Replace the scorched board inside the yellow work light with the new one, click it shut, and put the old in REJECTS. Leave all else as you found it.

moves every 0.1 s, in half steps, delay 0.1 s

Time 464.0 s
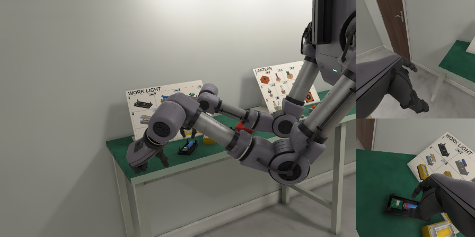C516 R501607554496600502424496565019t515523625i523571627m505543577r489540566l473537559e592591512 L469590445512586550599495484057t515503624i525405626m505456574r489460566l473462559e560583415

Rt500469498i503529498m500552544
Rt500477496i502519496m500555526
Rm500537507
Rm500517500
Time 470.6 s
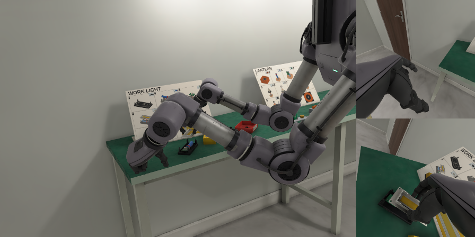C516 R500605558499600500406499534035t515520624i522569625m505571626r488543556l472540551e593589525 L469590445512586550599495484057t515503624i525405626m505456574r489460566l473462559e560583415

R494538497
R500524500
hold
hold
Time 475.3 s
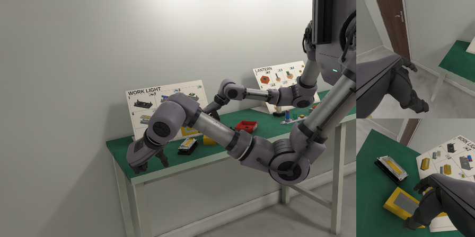C516 R527611581500600500402500518080t515499625i525594626m505594626r489540566l473538559e630577562 L469590445512586550599495484057t515503624i525405626m505456574r489460566l473462559e560583415

R500512500t500503500i500498500m500497500
R500526500t500504500i500497500m500496500
R499532499t500504500i500497500m500496500
R500530497t500504500i500497500m500495500
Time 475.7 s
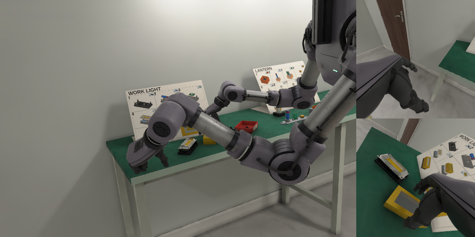C516 R527615581500600500402500518074t515502625i525592626m505591626r489540566l473538559e629578561 L469590445512586550599495484057t515503624i525405626m505456574r489460566l473462559e560583415

R500524500t500504500i500497500m500495500
R500516500t500504500i500497500m500495500
R500508500t500504500i500497500m500495500
R500504500t500504500i500497500m500495500
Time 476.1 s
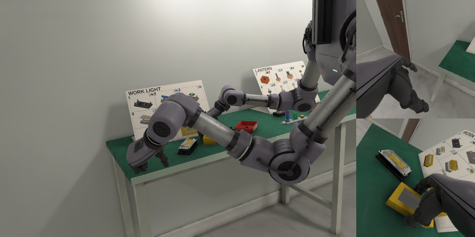C516 R527619581500600500402500518065t515506625i524588626m505585626r489540566l473538559e629580558 L469590445512586550599495484057t515503624i525405626m505456574r489460566l473462559e560583415

Rt500504500i500496500m500494500
Rt500504500m500494500
Rt500504500i500496500m500499500
Rt500499500i500496500m500500499
Ri500496500
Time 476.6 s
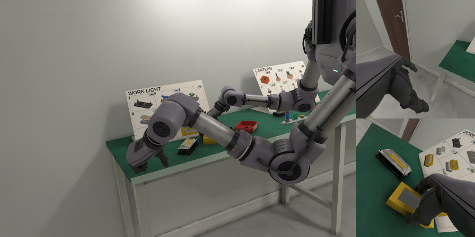C516 R527619581500600500402500518057t515510625i524584626m505580626r489540566l473538559e629580557 L469590445512586550599495484057t515503624i525405626m505456574r489460566l473462559e560583415

Ri500496500
Ri500495500
Ri500495500
Rt500515499i500494499m500494499r500500499l500500499
Rt502531495i499488498m500486497r500500497l500500497
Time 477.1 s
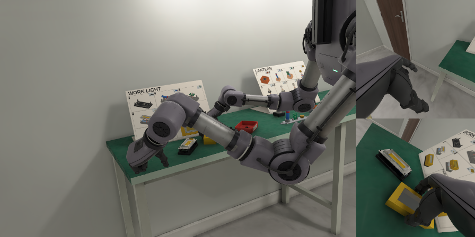C516 R527619581500600500402500518055t515509625i523578626m505579625r489540566l473538559e629580557 L469590445512586550599495484057t515503624i525405626m505456574r489460566l473462559e560583415

Rt503542490i499481496m500482495
Rm500482495r500500497
Rt504541489i498477495m500479494r500500497l500500498
Rl500500498
